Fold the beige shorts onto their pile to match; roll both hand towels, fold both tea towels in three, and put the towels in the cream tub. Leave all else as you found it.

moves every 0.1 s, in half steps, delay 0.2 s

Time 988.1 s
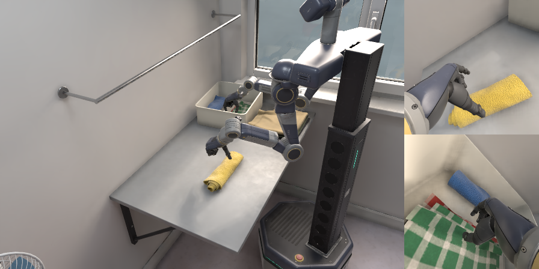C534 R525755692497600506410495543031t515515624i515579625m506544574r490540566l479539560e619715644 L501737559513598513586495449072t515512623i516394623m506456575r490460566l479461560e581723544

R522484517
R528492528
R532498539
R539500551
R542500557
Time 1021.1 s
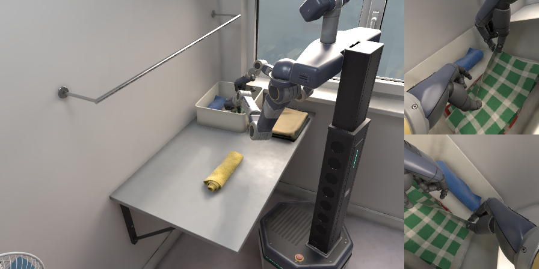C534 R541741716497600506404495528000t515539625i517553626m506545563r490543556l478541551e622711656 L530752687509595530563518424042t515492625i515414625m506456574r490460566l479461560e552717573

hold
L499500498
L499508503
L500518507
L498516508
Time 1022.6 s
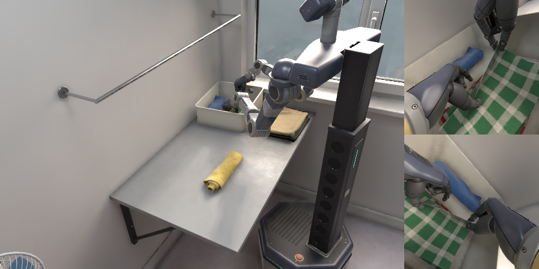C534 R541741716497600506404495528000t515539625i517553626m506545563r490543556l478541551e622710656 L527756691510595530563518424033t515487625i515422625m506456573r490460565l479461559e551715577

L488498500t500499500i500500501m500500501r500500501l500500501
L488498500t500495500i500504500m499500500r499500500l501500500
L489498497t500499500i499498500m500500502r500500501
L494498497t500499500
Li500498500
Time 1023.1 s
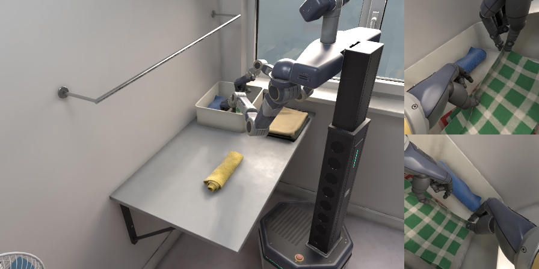C534 R541741716497600506404495528000t515539625i517553626m506545563r490543556l478541551e622711656 L523756691510595530563518424025t515482624i515426625m506457574r490460566l479461559e549714578

hold
hold
hold
L500500496496496500500
L498500492492492502500
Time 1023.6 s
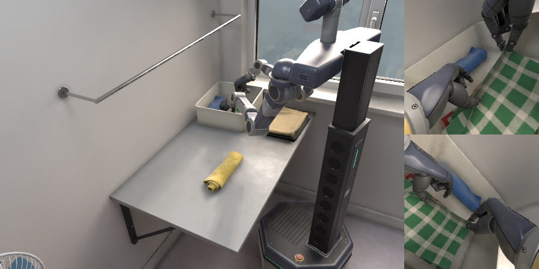C534 R541741716497600506404495528000t515539625i517553626m506545563r490543556l478541551e622711656 L523756691510595530563518424026t515481624i515425625m506457575r490460566l479461559e549713578

L497498490490492503500
L497498490492492502500
L494498490492492502500
L493498488490490503500
L493498488490490503500
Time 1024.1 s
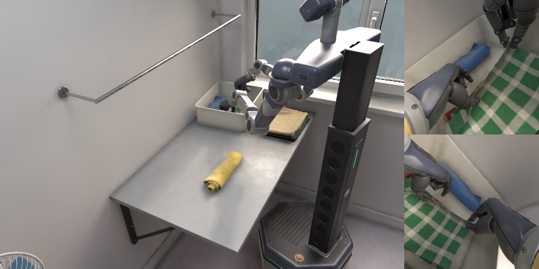C534 R541741716497600506404495528000t515539625i517553626m506545563r490543556l478541551e622711656 L522756689506597524568514428026t515481624i515425625m506457575r490460566l479461559e550713579

L495500487492492502500
L494500485490490503500
L493500483489488504500
L493500483487486505500
L493500483487486505500
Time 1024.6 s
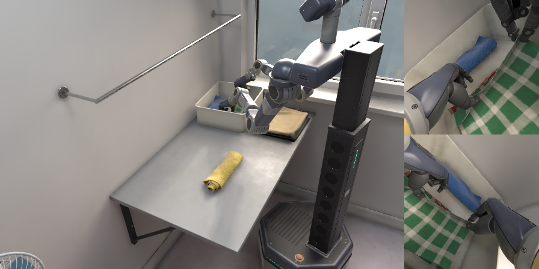C534 R541741716497600506404495528000t515539625i517553626m506545563r490543556l478541551e622711656 L519756686501599515574509434026t515481624i515425625m506457575r490460566l479461559e550712581

L493500483487486505500
L493500483489488504500
L493498483492492502500
L493498483495496503500
L493500483497498502500
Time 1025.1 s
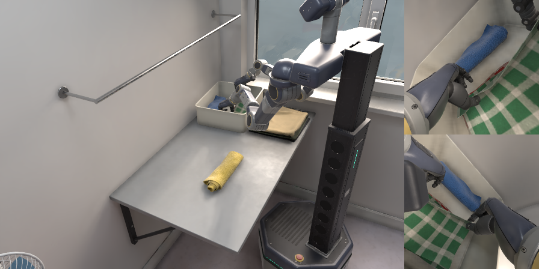C534 R541741716497600506404495528000t515539625i517553626m506545563r490543556l478541551e622711656 L517757681496600504582505442026t515481624i515425625m506457575r490460566l479461559e550710585

L494500485
L494498485497500502500
L495498487497498502500
L496498493
hold
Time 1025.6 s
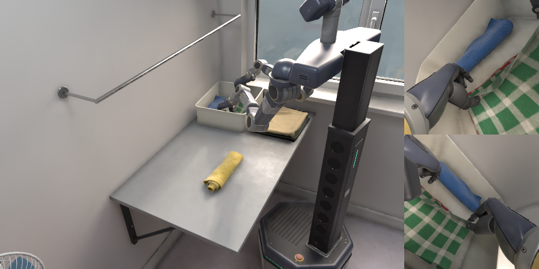C534 R541741716497600506404495528000t515539625i517553626m506545563r490543556l478541551e622711656 L515757677494600500582505444026t515481624i515425625m506457575r490460566l479461559e550711583

hold
hold
L502496496t500497500i500502500
L504492495t500493499i500506499m500500498r500500499l500500499
L504490495t500495500i500505500m500500499r499500500l500500501
L504492495t500499500i500501500
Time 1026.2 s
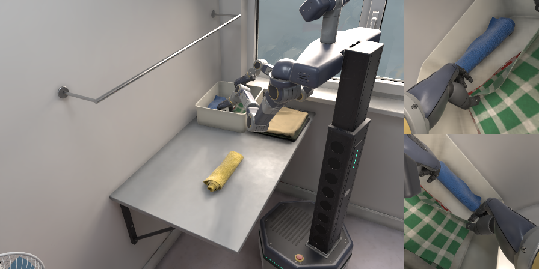C534 R541741716497600506404495528000t515539625i517553626m506545563r490543556l478541551e622711656 L515756677494600500583505444024t515480624i515426625m506457575r490460566l479461559e550711583

L504494495t500495499i500504499m500500499r500500499l500500499
L504494495t500497500i500504500m500500501r501500500l501500500e493498500
L504496495t500497500i500503500l501500500
L504496495t500498501i500502501r500500501l500500501
L506498494t500497500i500503500
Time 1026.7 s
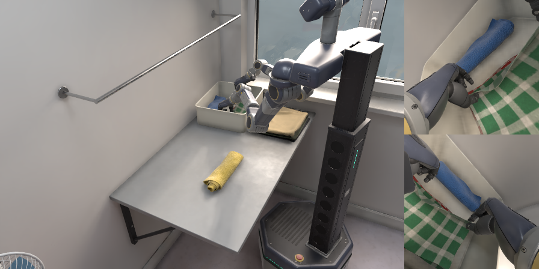C534 R541741716497600506404495528000t515539625i517553626m506545563r490543556l478541551e622710656 L516755676494600500583505444014t515473624i515432625m507457573r490460565l479461559e550711582

L506498494t500496500i500504500
L506498494t500496500i500504500
L507496496t500496500i500504500
L505496497t500496500i500504500
L504498495t499496500i500504500
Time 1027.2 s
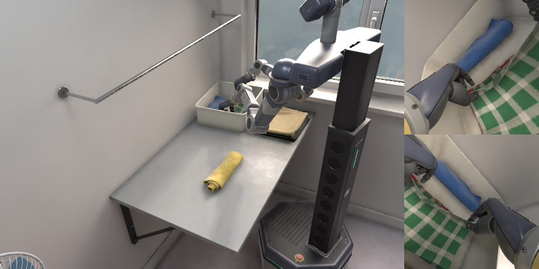C534 R541741716497600506404495528000t515539625i517553626m506545563r490543556l478541551e622710656 L517754675494600500583505444008t515469624i516437625m507457574r490460566l479461560e550712581

Lt499496500i500504500
Lt500498499i500503499
Lt501493498i501507498m500500497r500500497l500500498
Lt500496500i500504500m499500500r499500500l501500500
L501498497t500499501i500501501m500500501r500500501
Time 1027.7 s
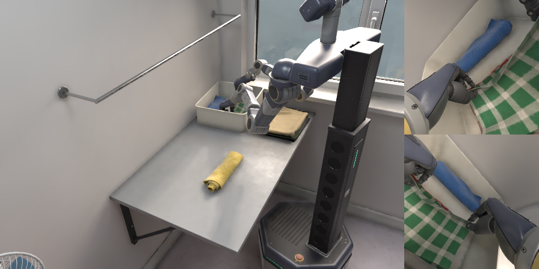C534 R541741716497600506404495528000t515539625i517553626m506545563r490543556l478541551e622710656 L518754675494600500583505444000t515464624i516443625m507457574r490460566l479461560e550712581

Lt500499501i500501501l500500501
Lt500496500i500504500
hold
Lt500494500i501506499
Lt500493499i501506498
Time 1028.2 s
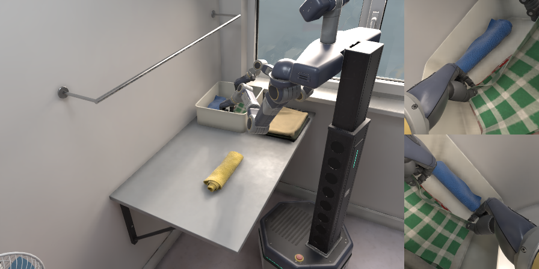C534 R541741716497600506404495528000t515539625i517553626m506545563r490543556l478541551e622710656 L518754675494600500583505444000t515461625i516446626m507457575r490460566l478461560e550712581

Lt500493499i501507498
Lt501494498m500500499r500500499
Lt501490496i502512496m500500497r500500497l501500498
Lt502486494i503516494
Lm500500497r500500497l501500497
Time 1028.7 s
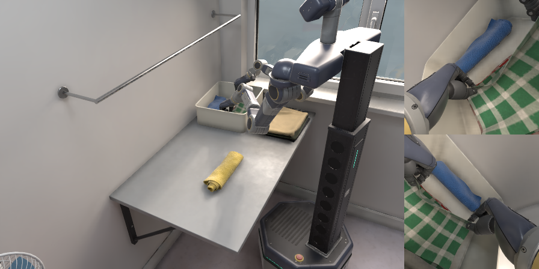C534 R541741716497600506404495528000t515539625i517553626m506545563r490543556l478541551e622710656 L518754675494600500583505444000t515460626i516446626m507457574r490460566l478461560e550712581

Lt501485495m500500497r500500497
Lm500500497r500500497l501500497
Lm500500497r500500497
Lm500500497r500500497l500500498
Lm500500497l500500498
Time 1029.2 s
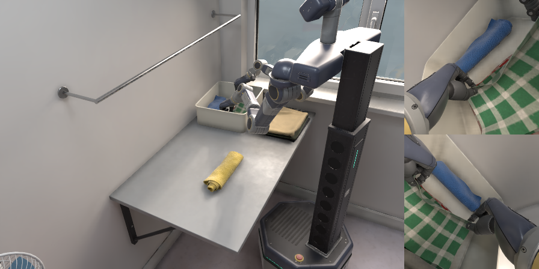C534 R541741716497600506404495528000t515539625i517553626m506545563r490543556l478541551e622710656 L518754675494600500583505444000t516459625i517446626m507456569r490460561l479461555e550712581

Lm500500497r500499497l500500498
Lm500500497l500499498
hold
Lm500499498r499499499l500499499
Ll500499499
